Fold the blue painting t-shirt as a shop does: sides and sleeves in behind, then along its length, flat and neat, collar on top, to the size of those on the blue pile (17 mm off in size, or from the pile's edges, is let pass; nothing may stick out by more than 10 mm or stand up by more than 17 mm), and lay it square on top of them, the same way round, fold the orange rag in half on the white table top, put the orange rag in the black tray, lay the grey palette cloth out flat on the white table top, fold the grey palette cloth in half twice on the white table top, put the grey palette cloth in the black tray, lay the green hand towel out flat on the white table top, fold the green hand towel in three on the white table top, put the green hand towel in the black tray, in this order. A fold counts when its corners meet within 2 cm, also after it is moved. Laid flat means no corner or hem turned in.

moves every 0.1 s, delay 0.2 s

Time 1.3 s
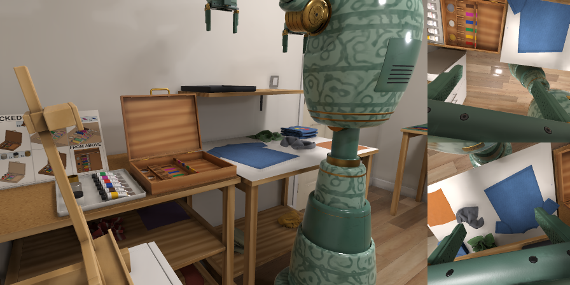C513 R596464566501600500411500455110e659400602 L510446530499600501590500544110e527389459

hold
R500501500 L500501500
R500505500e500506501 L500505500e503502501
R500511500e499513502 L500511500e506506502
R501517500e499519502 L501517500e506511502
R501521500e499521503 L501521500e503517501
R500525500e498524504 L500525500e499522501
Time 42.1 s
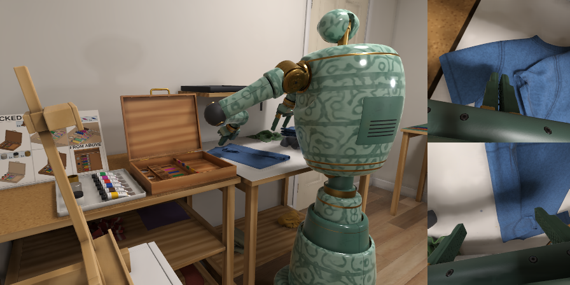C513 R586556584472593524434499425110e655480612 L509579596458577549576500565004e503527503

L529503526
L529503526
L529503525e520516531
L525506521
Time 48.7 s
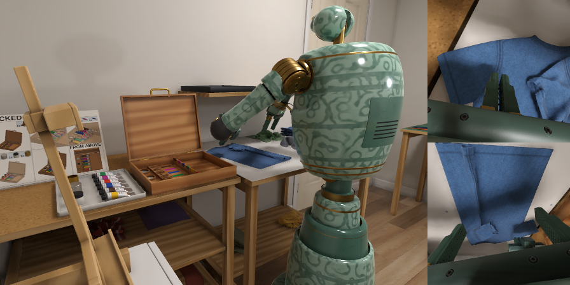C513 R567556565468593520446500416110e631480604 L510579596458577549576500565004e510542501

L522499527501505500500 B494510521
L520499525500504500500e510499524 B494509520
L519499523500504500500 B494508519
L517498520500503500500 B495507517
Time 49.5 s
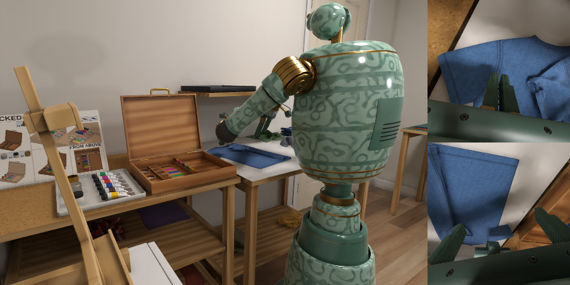C513 R556556549466593516456500410110e615480595 L510579596458577549576501565004e515543499

L506499505 B499502504
hold
hold
hold
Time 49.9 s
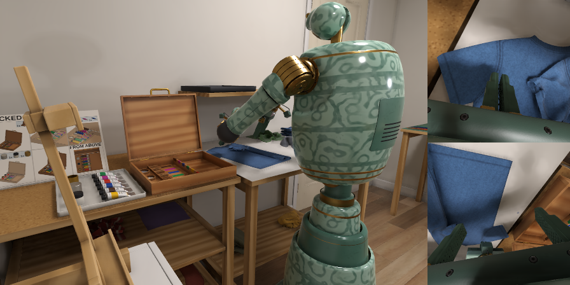C513 R554556546466593515458500409110e612480594 L510579596458576549576500565004e516543499

hold
hold
R501511497498505496460 L498500497500497500526
R503523495495511492460 L496501495500495500500
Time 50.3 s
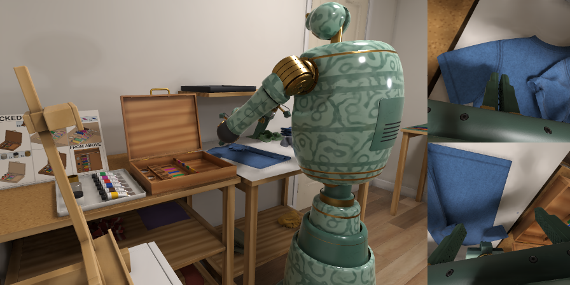C513 R554556546466593515459500409110e612480594 L510579596458576549576500565004e516543499

R503529494494513491460 L495501494499494499500
R503528494494513491460 L494501494499494499500
R504528494494513491467 L495501494500493499500
R503527493495513491500 L495502493500492500500
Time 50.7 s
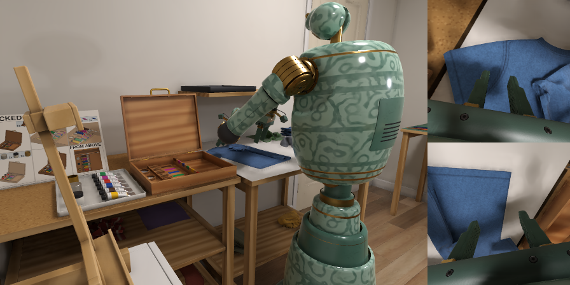C513 R555566544478597513446499416049e609487592 L508580594456577545571500570030e517544499

R500522494497510494500 L492504492500490499500
R497518495499506496500 L488506490500487498500
R496516496500505497500 L486507489500485498500
R496515496500505497500 L486507489500485498500
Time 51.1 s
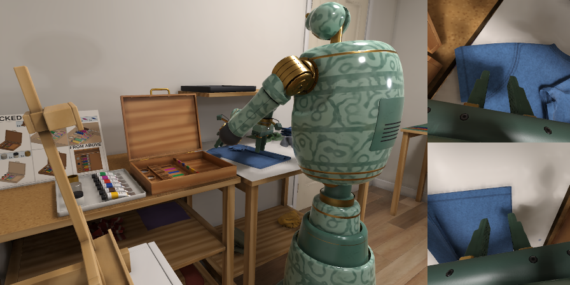C513 R555576542491599510432501427030e605496588 L505581591451578539561499579030e518546499

R496515496500505497500 L486507490501485498500
R496516496500505497500 L487507490501485498500e503501502
R496516495500505497500 L487507489501485498500
R496514496500504497500 L488506489501486498500
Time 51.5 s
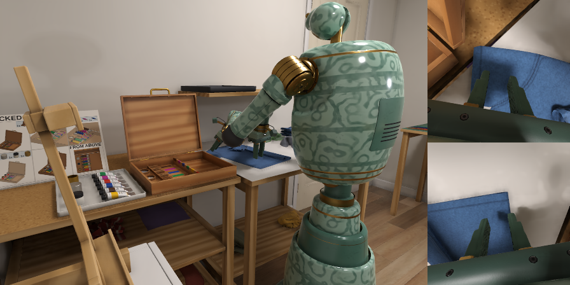C513 R553583540497599510427505432030e602501583 L499585586446580528542496591030e521547499

R498509497 L493504493500491499500
R500502499500501500500
L500499500
R500499500 L500499500500500500500
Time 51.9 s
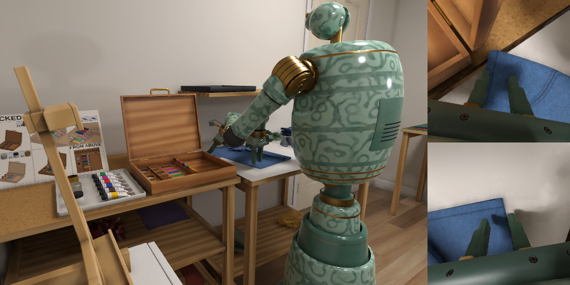C513 R552588538501599510424507435030e600505579 L495587583444581520527495596030e522548500

hold
R500503499 L499502498
R501506499 L497505495
R502507499e502508500 L496507494
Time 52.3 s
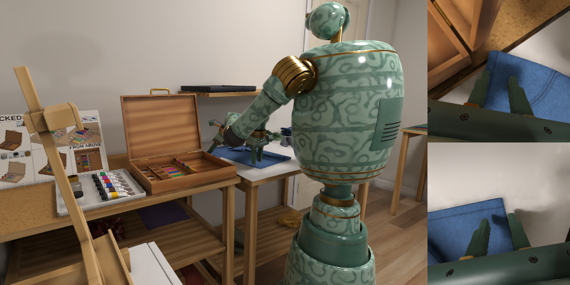C513 R552588539501599510424507436030e600505579 L495587583444581520527495596030e522548500

R501506500 L496506495
R501506500 L496506495
R502507500 L497506495
R501507500 L498507496
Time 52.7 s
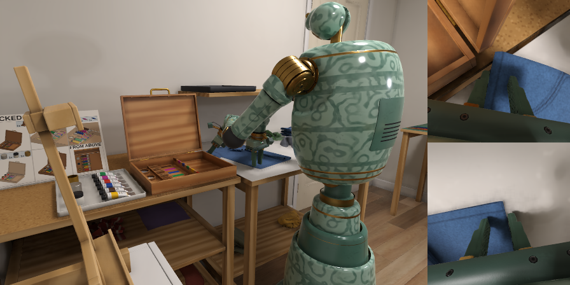C513 R552591538501599510424507435030e600508579 L493590581444581520527495596030e521548498

R500506500 L500506499
L500504500
hold
hold
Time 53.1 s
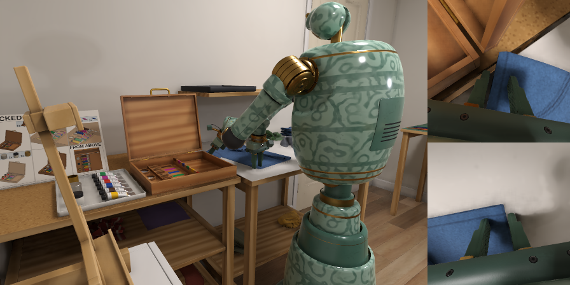C513 R552594538501599510424507436030e600510578 L492592580444581520527495596030e521549496

R501501499501500499500 L500502500503500499500
R501501499501500498500 L501501500505500498500
R500501499501500498500
hold
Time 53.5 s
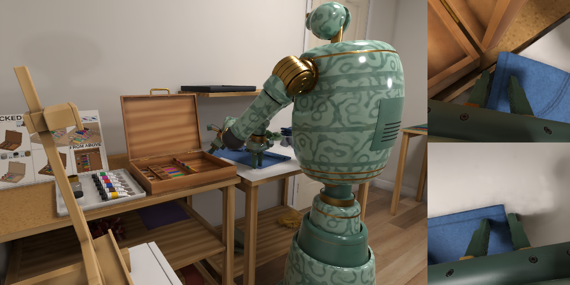C513 R552594538501599511424508436030e600509578 L492592580445580522527492596030e521549496

hold
R502502500500500499497 L501502502501500499497
R502502501 L501502503
R503501502500500500497 L501502504501500499497
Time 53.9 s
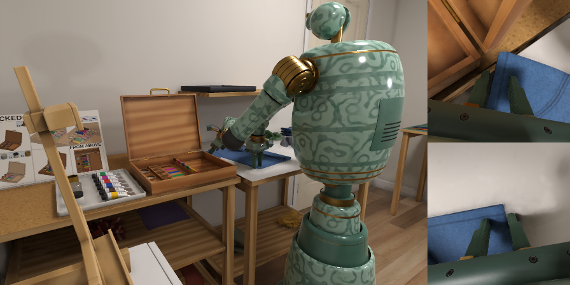C513 R552594538502599512424509436029e599509577 L492592580445580523527490596031e520549494

R504501503 L502502505
R504501503500500499497 L502502506500500499497
R503501503 L502502505
R503501503500500499497 L502502505501501500497
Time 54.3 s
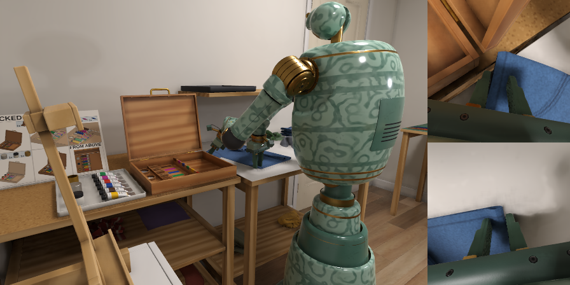C513 R553594539502599511424509436021e600509578 L492592580445580523526490596025e521549495

R503501504 L501501505
R503501504501500500497 L501501505501500500497
R503501503 L501501505
R502501502501500500497 L501501503501500499497
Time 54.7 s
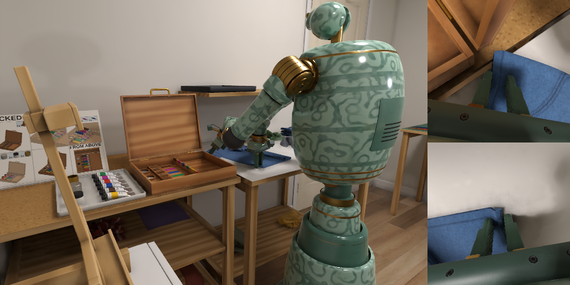C513 R554594540503599511424509436016e600509579 L493592582445580523527490596020e521549497

hold
R501500502500500499497 L500501501501500500497
hold
R500501500500500500497 L500501501500501500497
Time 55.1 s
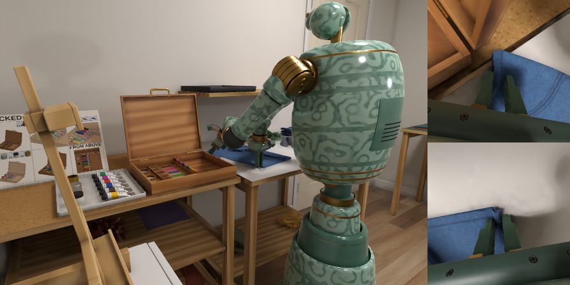C513 R555594540502599512424509436011e601509579 L493592583446580524526490596015e522549497

hold
R500500500500500500497 L500501500500500500497
hold
L500501499500500500497
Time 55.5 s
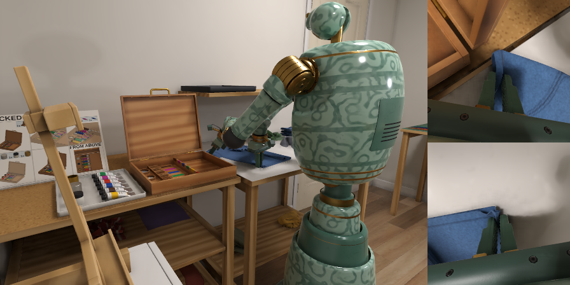C513 R555594540503599512424510436005e601509579 L493592583445580524527489596008e521549497

hold
hold
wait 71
R501498500 L501495500500502500500
R501495501500500501500 L502489501500505502500
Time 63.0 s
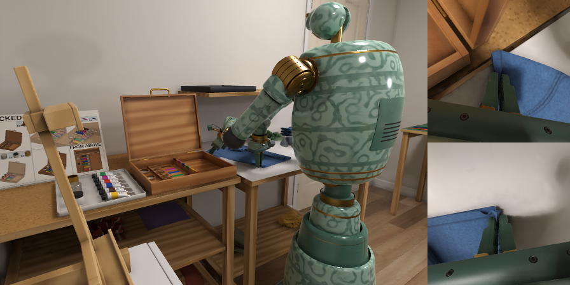C513 R555594540503599512424510436005e601509579 L493592583445580525527489596005e521549497

R502493501 L502486502500506503500e493496497
R502492501500500501500 L503485503500506503500
R503491502499500502500 L506482505499508504500
R503490503498500504500 L509480508498510505500
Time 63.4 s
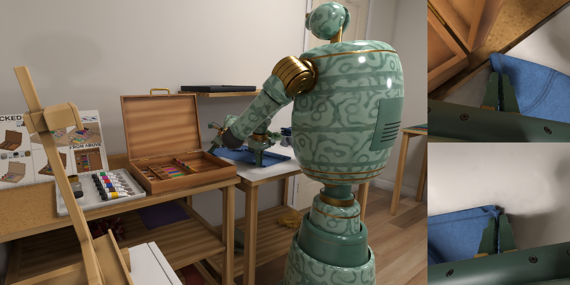C513 R555592541502599512424509436005e601507581 L494589583445579528532490594004e520548496

R504492503497500504500 L510483509498510506500
R504494502497499503500 L510488508498508505500
R503495502498500503500 L509491507498506504500
R503496503498500503500 L509491508498506504500
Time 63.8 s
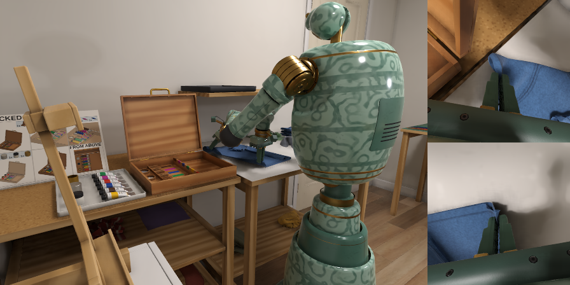C513 R556589542498600509424504436005e604505585 L497581586444576533545494589004e519547497

R504496503498500503500 L510491508498506505500
R504496503498500503500 L511492509498506505500
R504496503498500504500 L511492510498507504500
R504496503498500504500 L511492509498507504500e499495508
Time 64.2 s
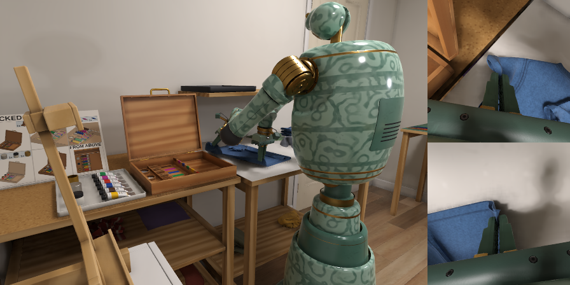C513 R558587543493600506424499435005e607505589 L501577590442573536553500585004e519546499

R504496503498500503500 L512493510498506503500e500495508
R504496504498500503500 L513494510498506503500e503496510
R505496504497500503500 L513494511497506503500
R505497503497500503500 L513495511497506502500
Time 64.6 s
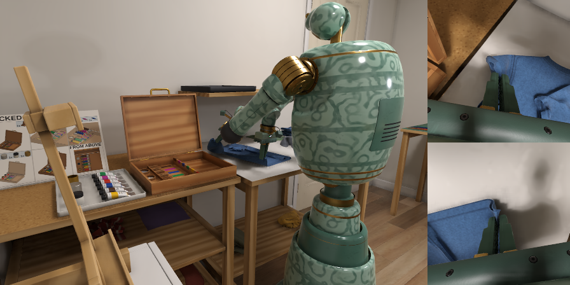C513 R559585544488599503424493435005e611504593 L505574594441571540561506579004e520544503

R505498504498500503500 L513496511497506502500
R505498504498500503500 L514496511497507503500
R505498504498500503500 L514497511498507503500
R506499504498500503500 L515497511498506503500
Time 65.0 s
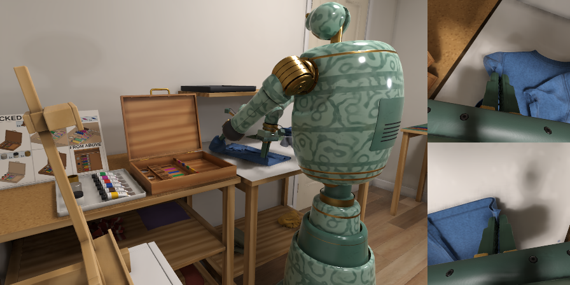C513 R561584546484599499424487436005e616505597 L511572599443570542567512573004e522543507

R506499504498500504500 L513498511497506503500
R505499504498500504500 L513498510497506503500
R505500504498500503500 L513499510498506503500e503494509
R505500504498500503500 L513499510498507503500
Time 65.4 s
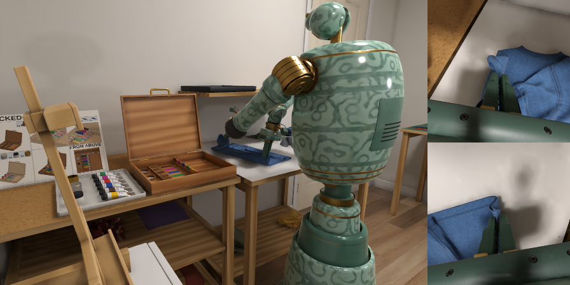C513 R563583548479598496425481436005e621505601 L517571604443569544573518566004e525541512

R505500504498500503500 L512500510498507503500
R505501503497500503500 L512501509498506503500
R505501503498500503500 L512501509498506503500
R505501504498500503500 L512502509498506503500
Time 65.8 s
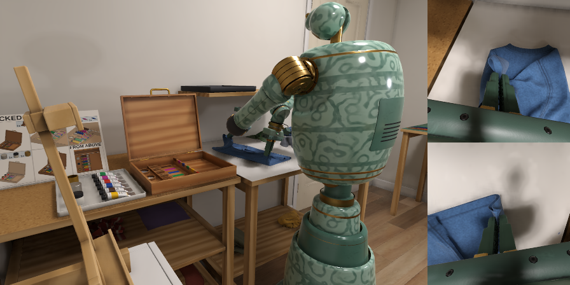C513 R565583550474596493426476437005e627506604 L522572609445569547578524558004e526539515

R505501504498500503500 L511503509498506503500
R504502503498500503500 L511503509498507503500
R504502503498501503500 L510503508498507504500
R504502503498501503500 L509503507498506503500
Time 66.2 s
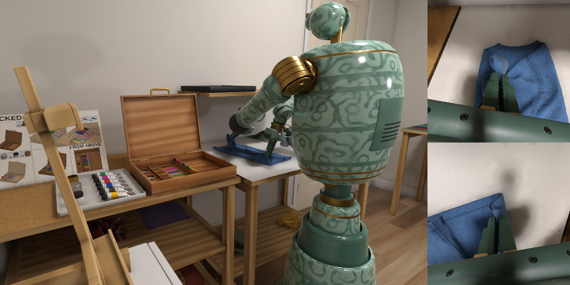C513 R567584552470595490427470438005e632508606 L527573613446568550582529550004e529538519

R503501502498500502500 L506502504
R501500500 L503501501500501501500
hold
hold
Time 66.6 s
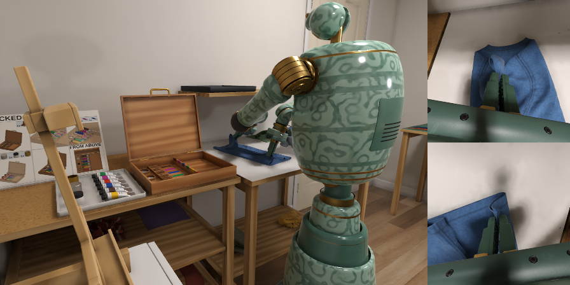C513 R569585553466593487428466439005e637510608 L531574616447567552584534542004e531537521

hold
hold
hold
R503503502499500503500 L506504505499505503500
R505505504497500506500 L512510510497511506500
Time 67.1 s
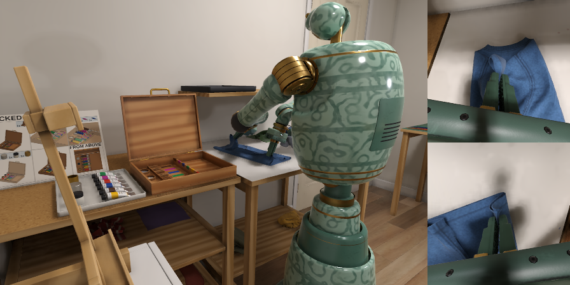C513 R569585553466593487428466439005e637510608 L531574616447566553584534542004e531537521

R506507504495500507500 L514514511497513507500
R504507504495500507500 L512515509497513507500e502496505
R503508502496500506500 L508517505498512508500e500497502
R502508501496501506500 L505517502499512507500
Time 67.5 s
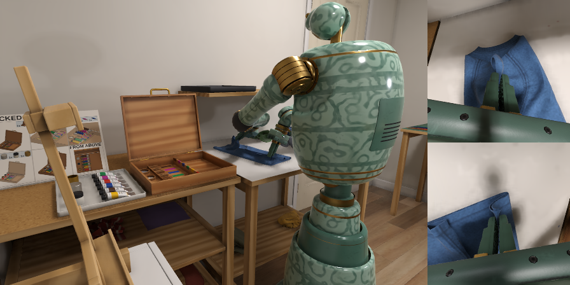C513 R570587554460590483431459441005e643513609 L535578619449564557586541531004e533536522

R501505501 L503511501499508504500
L501504500
hold
hold
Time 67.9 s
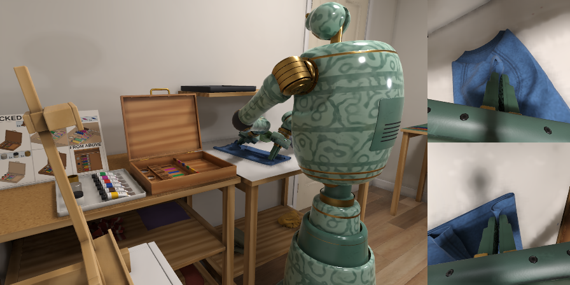C513 R571590555453586479434450444005e650518609 L537585621452561563585550516004e532536523

hold
R501500500 L502500502
R502500501 L504500504
R503500502 L504499504
R503500502 L504499504
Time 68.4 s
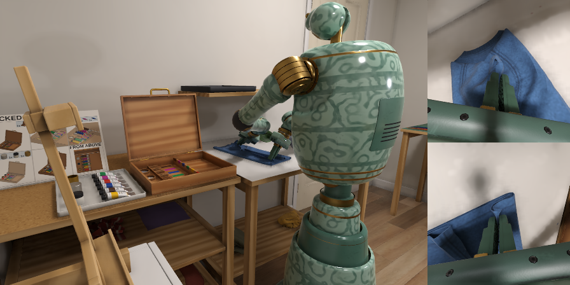C513 R571590555453586479434450444005e651518609 L537585621453561563585550516004e533536523

R503500502 L504500505
L504500505
R502499501
hold
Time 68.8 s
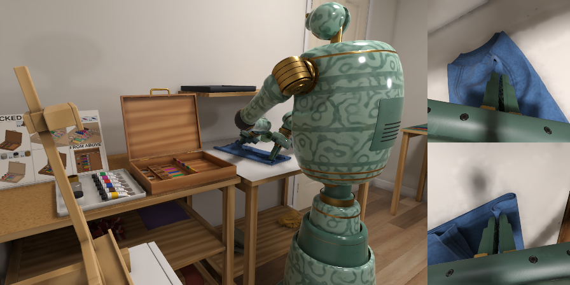C513 R572590556453586479434450444005e652518609 L539585623453561563585550516004e535535525

hold
hold
hold
hold
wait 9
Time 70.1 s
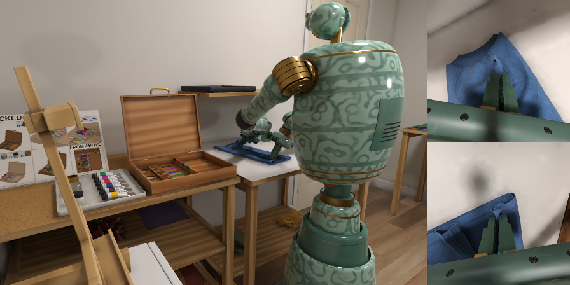C513 R573590557453586479434450444005e653518609 L540585624453561563585550516004e536535525

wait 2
R502500502504500496520 L502499503501500494521
R505499504507500491500 L503499506502500489500
R505498505509500489500 L502498507503500486500
R506499505509500489500 L503499507503499486500
R507500505509500489500 L504500508503498486500
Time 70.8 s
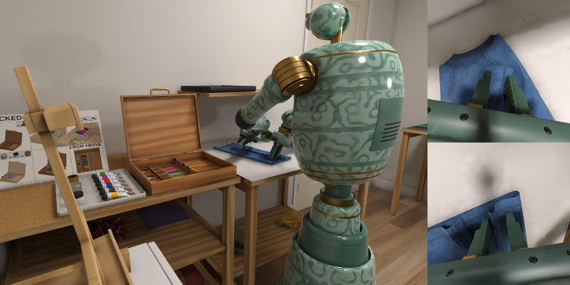C513 R574590558461591485430460441025e649515610 L540585626459565564590540517025e536535525

R507501506509500489500 L504502509502497486500
R507502506509500489500 L504503510503496486500
R507502506509500490500 L504503511503495487500
R507501505507500492500 L504502509502496491500
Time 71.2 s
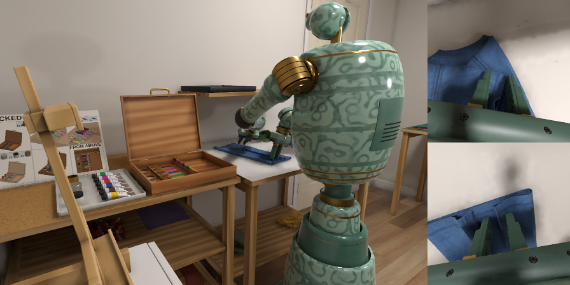C513 R577590561476597498425480437025e639509609 L542586630471569566596520521025e535534526

R506500504504500494500 L504500508502498494500
R505500503503500496500 L504500507502499495500
R504500504503500497500 L503500508501499495500
R505500504503500497500 L503500508501498496500
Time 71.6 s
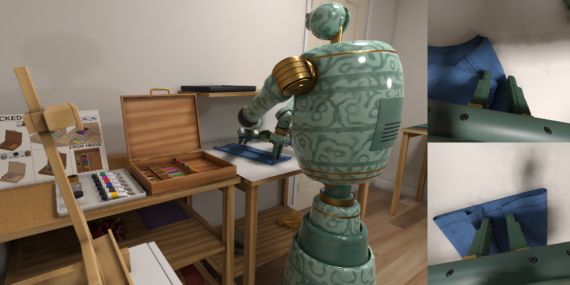C513 R579591563486599506424493435025e632505607 L543587634477570567596507526025e539533528

R505500503503500497500e497500498 L502500507501498496500
R503500501502500498500 L502500504
hold
hold
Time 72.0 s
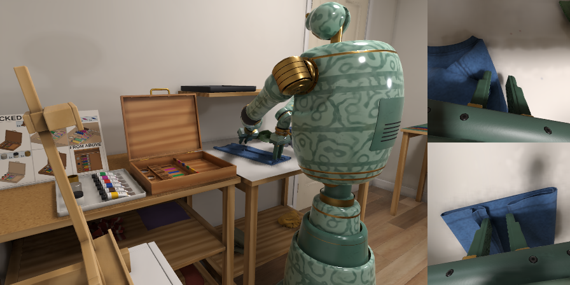C513 R581591564490599511424499435025e631504606 L544587637480571567596500529025e543531531

hold
R501490500500500500540 L500490495500500500540
R502480500500500500540 L500480489500500500540e476502490
R503476500500500500540 L500476486500500500540e474501489
R503477501500500500540 L499478484500500500540
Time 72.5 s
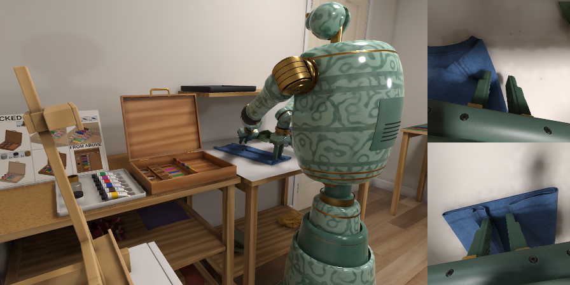C513 R581590565491599511424500435035e631503606 L544586637480571568596500529026e541531530

R504480504501499500536 L495483477498501500540
R506484506501498500500 L490489468496502499515
R506486506501497501500 L487491463496502499500
R506487507501497501500 L487492462495502499500
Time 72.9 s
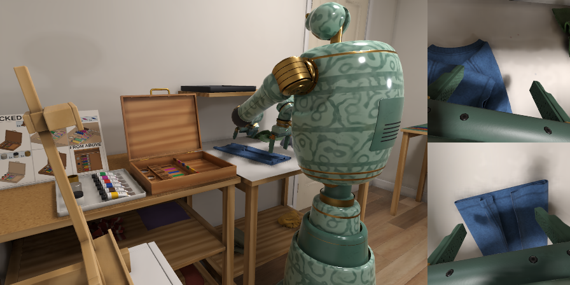C513 R583580566490599511424500435110e633496608 L544576629480571567596500528106e530532524

R507487507502497501500 L488492462495503499500e472499474
R507486507502497501500 L487492462495503498500e472496474
R506486507502497501500 L487493461495502498500
R506486507501497501500 L487493462495502499500
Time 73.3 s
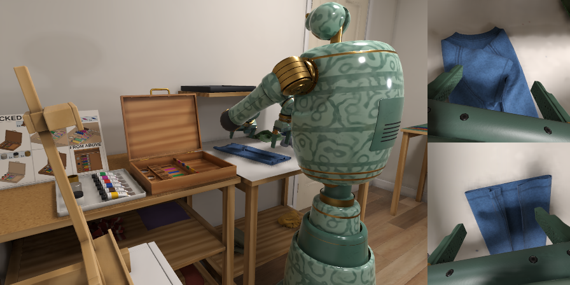C513 R585575568488599512427500432110e637491610 L538573613484576563597500525110e518534513

R506486507501497501500 L487492462494502499500
R507486507501497501500 L489492462494502499500
R506487508502497502500 L495492463494503499500
R505488509502496503500 L500493463493504499500
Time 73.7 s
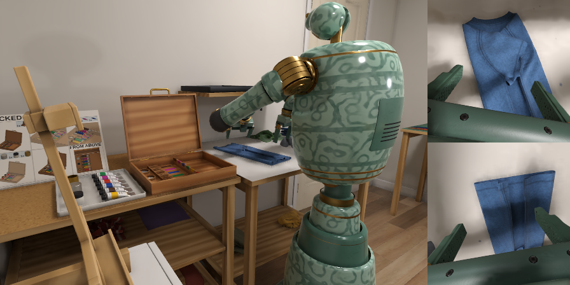C513 R588569572486598514430500428110e643486612 L533569597487580558598500521110e508532501

R504488509502496503500 L503493464492504499500
R505488509503495502500 L505492464491504498500
R505488509503495502500 L505492465491504498500
R505488509502496502500 L504493464491504499500
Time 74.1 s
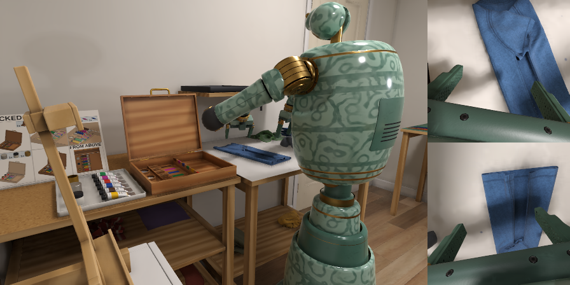C513 R590563575481597515435499424110e649481613 L532566581491585551599501516110e501529491

R505488509502496503500 L504492464492504499500
R504489508502496503500 L504492466492504499500
R503492505502497501500 L503495478
L501499492
